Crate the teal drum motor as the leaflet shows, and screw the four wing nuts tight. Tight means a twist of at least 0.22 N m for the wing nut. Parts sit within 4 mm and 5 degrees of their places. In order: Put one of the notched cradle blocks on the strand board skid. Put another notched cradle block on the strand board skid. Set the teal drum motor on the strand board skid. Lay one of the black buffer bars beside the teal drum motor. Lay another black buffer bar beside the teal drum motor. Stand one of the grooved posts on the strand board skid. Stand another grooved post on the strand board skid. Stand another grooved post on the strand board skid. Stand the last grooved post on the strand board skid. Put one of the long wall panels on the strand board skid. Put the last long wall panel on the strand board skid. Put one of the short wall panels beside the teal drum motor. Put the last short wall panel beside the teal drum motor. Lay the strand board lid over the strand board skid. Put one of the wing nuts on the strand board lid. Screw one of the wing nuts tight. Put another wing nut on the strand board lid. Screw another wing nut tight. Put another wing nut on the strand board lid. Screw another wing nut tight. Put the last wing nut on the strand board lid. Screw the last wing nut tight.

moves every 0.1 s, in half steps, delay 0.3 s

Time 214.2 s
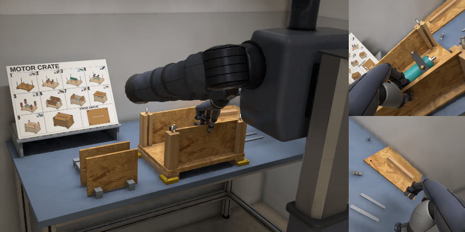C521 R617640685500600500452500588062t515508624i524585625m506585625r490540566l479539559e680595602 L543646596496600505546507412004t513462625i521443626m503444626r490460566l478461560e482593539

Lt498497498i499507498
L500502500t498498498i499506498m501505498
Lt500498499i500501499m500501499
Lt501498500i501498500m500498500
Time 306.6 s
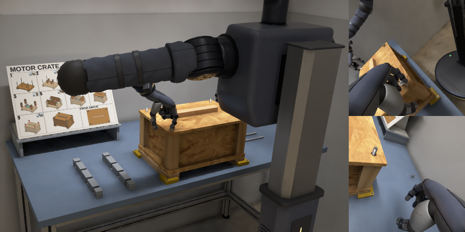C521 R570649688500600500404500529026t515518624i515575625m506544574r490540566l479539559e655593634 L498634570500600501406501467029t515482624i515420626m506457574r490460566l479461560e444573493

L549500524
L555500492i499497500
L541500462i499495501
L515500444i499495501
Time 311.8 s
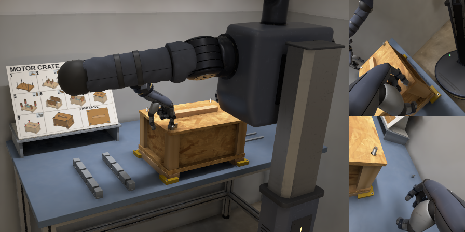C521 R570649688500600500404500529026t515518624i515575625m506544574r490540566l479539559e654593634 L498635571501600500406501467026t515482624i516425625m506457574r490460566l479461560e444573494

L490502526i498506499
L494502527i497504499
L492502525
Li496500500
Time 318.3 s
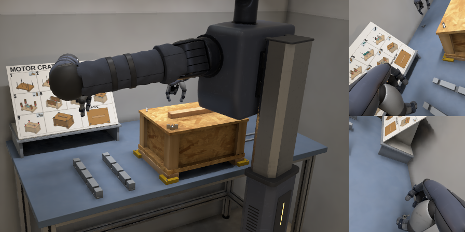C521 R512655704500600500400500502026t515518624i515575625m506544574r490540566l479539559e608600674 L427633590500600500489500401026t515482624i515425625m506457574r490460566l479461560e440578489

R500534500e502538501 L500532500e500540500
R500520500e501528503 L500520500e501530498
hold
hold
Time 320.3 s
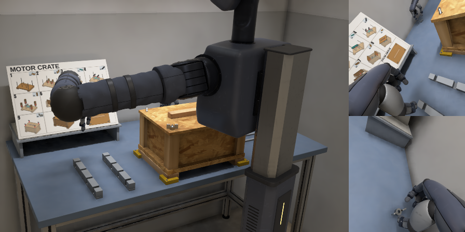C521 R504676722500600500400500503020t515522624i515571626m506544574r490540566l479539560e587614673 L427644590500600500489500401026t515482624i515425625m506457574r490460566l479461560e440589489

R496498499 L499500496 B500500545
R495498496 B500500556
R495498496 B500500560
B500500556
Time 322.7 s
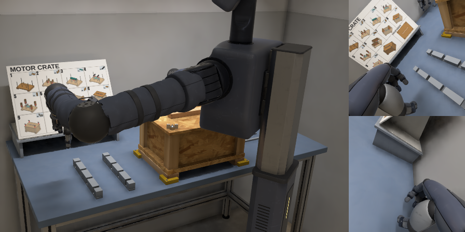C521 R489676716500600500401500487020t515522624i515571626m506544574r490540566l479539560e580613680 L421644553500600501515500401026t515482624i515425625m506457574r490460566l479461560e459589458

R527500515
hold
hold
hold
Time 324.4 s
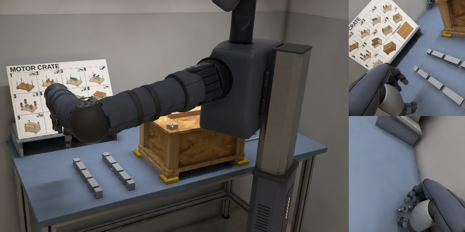C521 R504686724500600499400500492018t515524624i515570626m506544574r490540566l479539560e583615679 L421644552500600500515500401026t515482624i515425625m506457574r490460566l479461560e459589458

Rt499504500i500493500
Rt499506500i500493500
Rt500506499i501492499
Rt500501499i501493499
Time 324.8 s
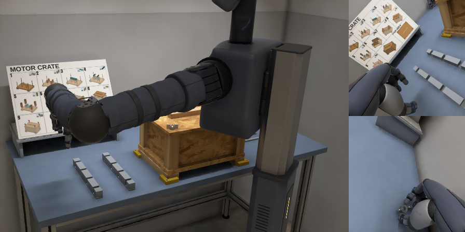C521 R504686724500600500400500492010t515528625i515564626m506544574r490540566l479539560e583615679 L421644552500600501515500401026t515482624i515425625m506457574r490460566l479461560e459589458

Rt500504499i501492498m500500499l500500499
Rt501509497i502489496m500500497r500500497l500500497
Rt501514496i502488495l501500497
R501498498m500500497r500500497
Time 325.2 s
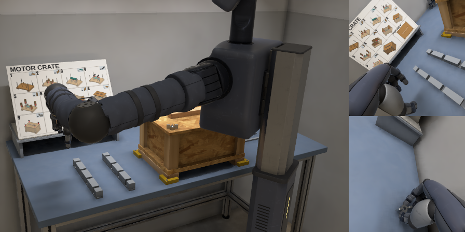C521 R504686724500600500400500492006t515530625i516560626m506544574r490540566l479539560e583615679 L421644552500600501515500401026t515482624i515425625m506457574r490460566l479461560e459589458

R499474496i502488496m500500497r500500497l501501498
R497448489500498500500m500500497l501500498
R490434457500488500500m500500497r500500497l500500498
R484436424500478500500m500500497r500501497l500500498
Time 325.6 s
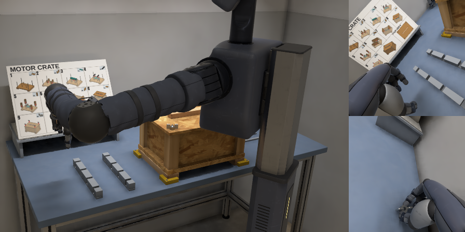C521 R504685724501600500400501491005t515531624i516558625m506544571r490540563l479539557e585614679 L421644553500600500515500401026t515482624i515425625m506457574r490460566l479461560e459589458

R480440404500474500500e531470509
R479444399500474500500m500500497r500501497l500501498
R477444399497472501500
R478446397497472501500m500500497r500501498l500501498
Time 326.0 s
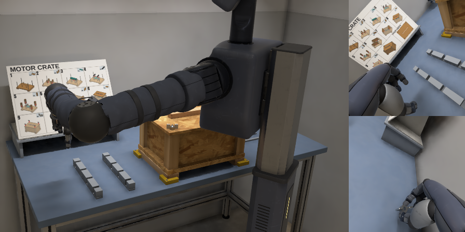C521 R501672712501600500402501481005t515532624i516559626m506544567r490540559l479540554e592607682 L421644552500600500515500401026t515482624i515425625m506457574r490460566l479461560e459589458

R477444399498472499500
R477444399498472499500
R478446397498472499500t501512497m500501499r500501499l500501499
R477446399500472500500
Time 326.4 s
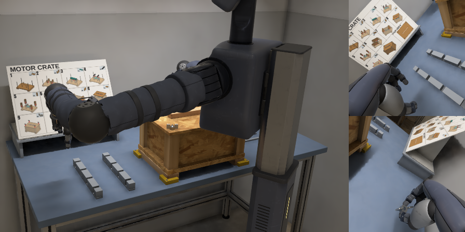C521 R497660690500600500408500461005t515532624i516559626m506544564r490541557l478541552e593604682 L421644553500600500515500401026t515482624i515425625m506457574r490460566l479461560e459589458

R477446399500472500500e463494505
R478446397498472499500e455498503
R478446397498474499500e446504500
R477446399498474499500
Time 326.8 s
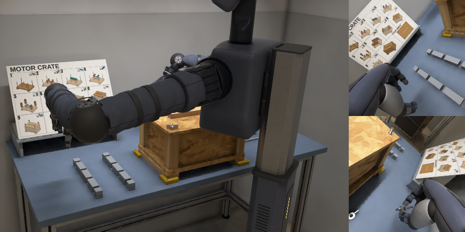C521 R492648668500600501418501442005t515532624i516559626m506545563r490542556l478542551e587604683 L421644552500600500515500401026t515482624i515425625m506457574r490460566l479461560e459589458

R477446399500472500500
R477446399500472500500
R479446399498472499500
R481454406498474499500
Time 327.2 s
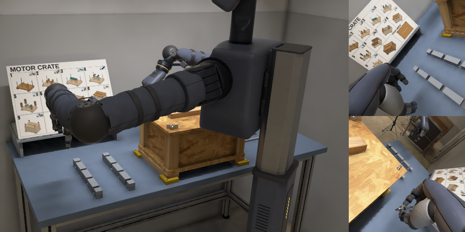C521 R487636645501600500432501427005t515532624i516559626m506545563r490542556l478542551e573605683 L421644552500600500515500401026t515482624i515425625m506457574r490460566l479461560e459589458

R487490435500482500500
R494524467500492500500
R499526489
hold
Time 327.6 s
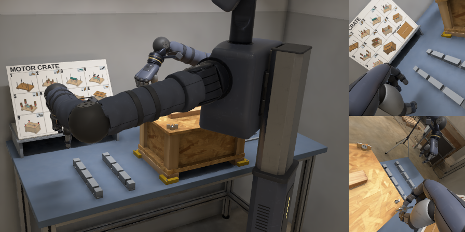C521 R482626624501600501448501415005t515532624i516559626m506545563r490542556l478542551e557605679 L421644552500600500515500401026t515482624i515425625m506457574r490460566l479461560e459589458

hold
hold
hold
hold
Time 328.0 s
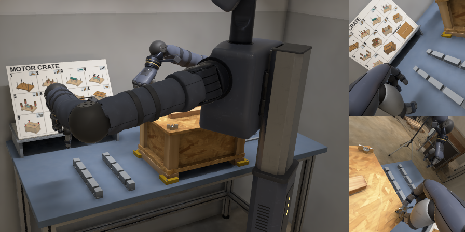C521 R482630622501600501449501414005t515532624i516559626m506545563r490542556l478542551e557607679 L421644553500600500515500401026t515482624i515425625m506457574r490460566l479461560e459589458

R500504500498500499500
R500508500497500495500
R500510500
R500510500
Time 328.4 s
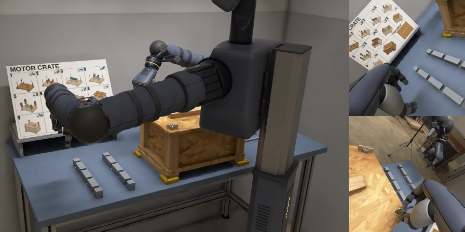C521 R482630622501600500449501414005t515532624i516559626m506545563r490542556l478542551e557607679 L421644552500600500515500401026t515482624i515425625m506457574r490460566l479461560e459589458

R500510500
R500512500
R501510498
R501510498
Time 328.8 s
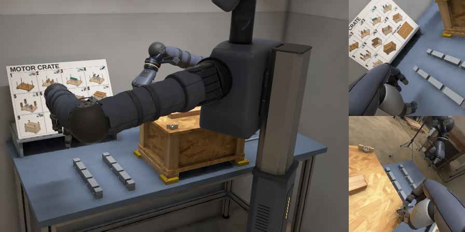C521 R482632622503600499449501414005t515532624i516558626m506545563r490542556l478542551e557608678 L421644552500600500515500401026t515482624i515425625m506457574r490460566l479461560e459589458

R500508500
hold
hold
R501500498501500498500t501510497i501492497
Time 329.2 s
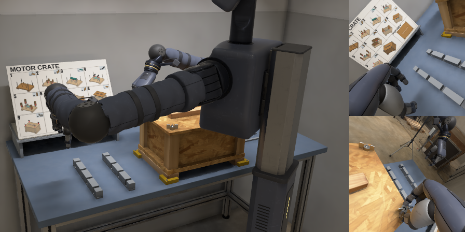C521 R482635622503600499449501414005t515531625i516558626m506545563r490542556l478542551e558609678 L421644553500600500515500401026t515482624i515425625m506457574r490460566l479461560e459589458

Rt500503499i500497499
Rt500499500i500501500
Rt500498500i500502500
R500500500t500497500i500503500
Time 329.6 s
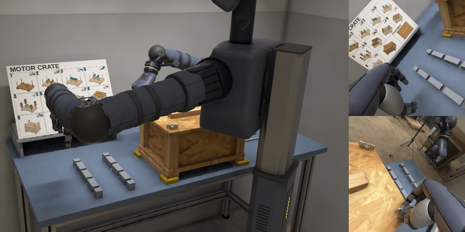C521 R482635622504600500449502414006t515530625i516558625m506545563r490542556l478542551e557609678 L421644553500600500515500401026t515482624i515425625m506457574r490460566l479461560e459589458

Rt500496500i499504500
Rt500490500i499513500m500498503r500500503l501498502
Ri499514500m500499504r500499503l501497504
Rm500499507r500498507l500499504
Rm500499507r500500504l500499503
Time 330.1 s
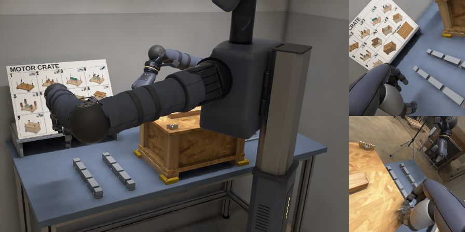C521 R482635622504600500449502414013t515526625i515562626m506545563r490542556l478542551e557609678 L421644552500600500515500401026t515482624i515425625m506457574r490460566l479461560e459589458

Rm500500506r500499503
Rm500500504r500500502l500500502
R501498503l501500502
R502494515501500504500r500500502
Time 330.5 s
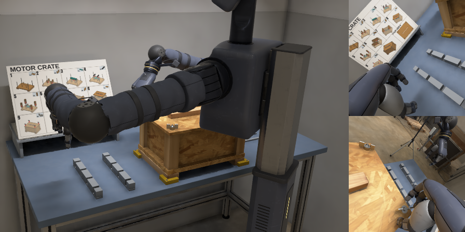C521 R482635622504600500449502414026t515518625i515575626m506543571r490541562l478540555e557609678 L421644552500600500515500401026t515482624i515425625m506457574r490460566l479461560e459589458

R502490528500500506500r500500502l500500502
R498492539501500504500l500500502
R498498547r500500501
R516500543
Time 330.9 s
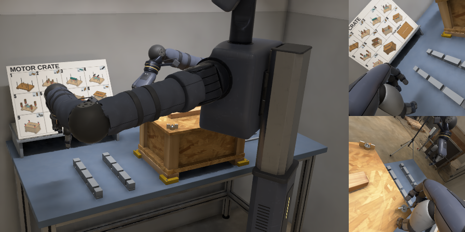C521 R482634624502600500449501414026t515518625i515575626m506543574r490541564l479539558e559608679 L421644552500600500515500401026t515482624i515425625m506457574r490460566l479461560e459589458

R539500531e547484517
R549500503i501495500e546488514
R548500473
R524500449i502494500
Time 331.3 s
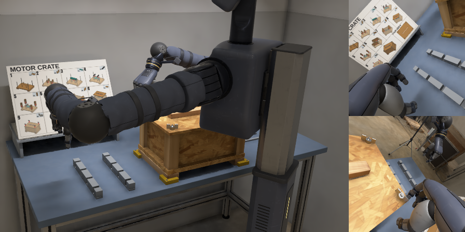C521 R484633632500600500449500414028t515518625i514579626m506543574r490541566l479539559e566606681 L421645552500600501515501401026t515482624i515425625m506457574r490460566l479461560e459589458

R491500441i501498500
R461502458
R445502487i500503500
R452502521i500505500
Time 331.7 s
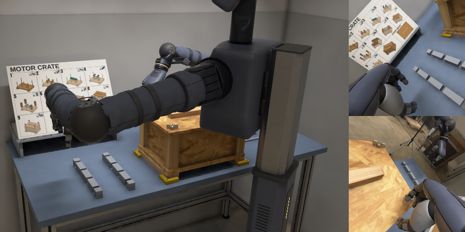C521 R491633627500600500449500414024t515518625i515571625m506543574r490541566l479539559e567607681 L421644553500600500515500401026t515482624i515425625m506457574r490460566l479461560e459589458

R471500546i499505500
R502500555i499504500
R531500547
R550500520
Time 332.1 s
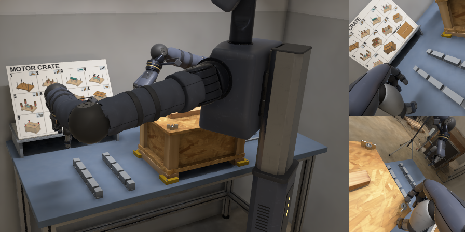C521 R481634626501600500449501414026t515518625i516574625m506543574r490541566l479539559e559607679 L421644552500600501515500401026t515482624i515425625m506457574r490460566l479461560e459589458

R554500489i500495500
R537500461i501494500
R514502442i502495500
R481502446
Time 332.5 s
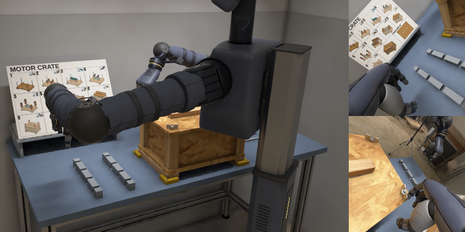C521 R487634633500600500449500414029t515518625i514580625m506543574r490541566l479539559e569606682 L421644553500600500515500401026t515482624i515425625m506457574r490460566l479461560e459589458

R454502465
R446502500i500503500
R455500530i499504500
R483500549i499504500
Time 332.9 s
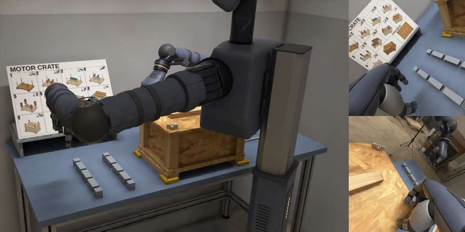C521 R488634624500600500449501414024t515518625i516571625m506543574r490541566l479539559e562608680 L421644552500600500515500401026t515482624i515425625m506457574r490460566l479461560e459589458

R513500554i499502500
R539500537e549486517
R553500510i500497500
R549500477i500495500
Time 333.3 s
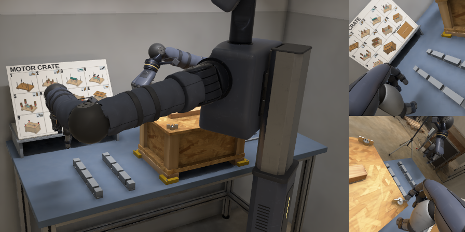C521 R481634630501600500449501414027t515518625i515578625m506543574r490541566l479539559e562607680 L421644552500600501515500401026t515482624i515425625m506457574r490460566l479461560e459589458

R533500454i501494500
R503502444
R470502449i501500500
R448502478i501503501
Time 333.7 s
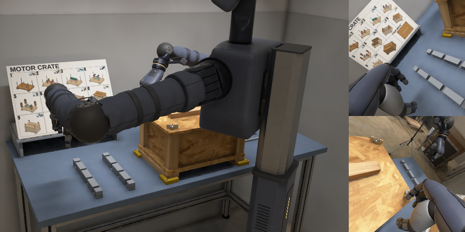C521 R490634630500600500449500414026t515518625i514575625m506543574r490541566l479539559e570606682 L421644553500600500515500401026t515482624i515425625m506457574r490460566l479461560e459589458

R445502510
R465500537i500504501
R492500554i499503500
R524500549i499501499
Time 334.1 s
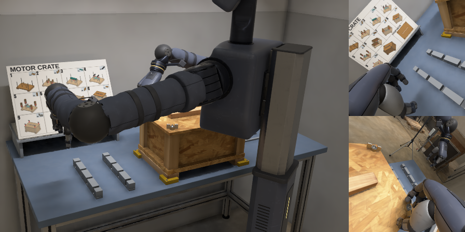C521 R483634624501600500449501414025t515518625i516572625m506543574r490541566l479539559e560608679 L421644552500600500515500401026t515482624i515425625m506457574r490460566l479461560e459589458

R547500529
R547500496i500496499
R537500469i500495500
R523500472i501495500
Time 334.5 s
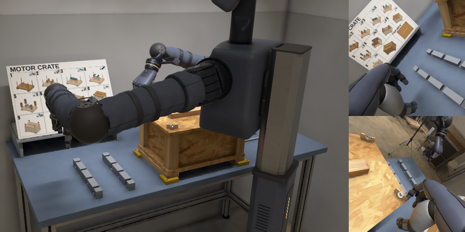C521 R484634633500600500449500414028t515518625i515580626m506543574r490541566l479539559e566607681 L421644552500600500515500401026t515482624i515425625m506457574r490460566l479461560e459589458

hold
Ri501501500
hold
Ri501503501
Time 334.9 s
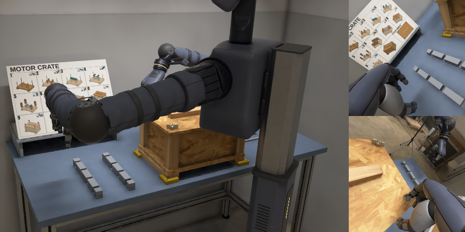C521 R490634629500600500449500414025t515518625i514573625m506543574r490541566l479539559e570607682 L421644553500600500515500401026t515482624i515425625m506457574r490460566l479461560e459589458

hold
R500502494i501504501
R500502487
R498502485i500504500
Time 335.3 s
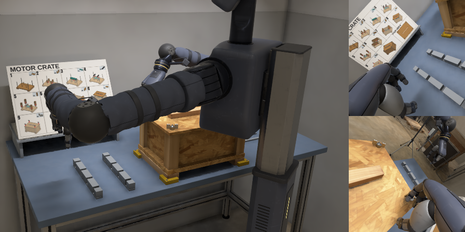C521 R490634629500600500449500414025t515518625i515573625m506543574r490541566l479539559e569607682 L421644553500600500515500401026t515482624i515425625m506457574r490460566l479461560e459589458

R496502484
R495502484i500504500
R493502483i500505500
R488500486
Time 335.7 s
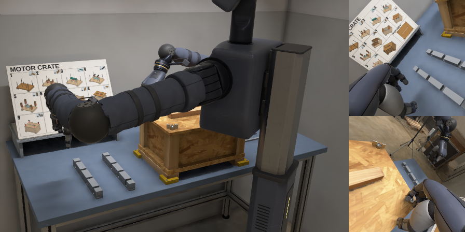C521 R490634627500600500449500414025t515518625i516573625m506543574r490541566l479539559e568607681 L421644553500600500515500401026t515482624i515425625m506457574r490460566l479461560e459589458

R483500488i499504500
R488500492
hold
hold
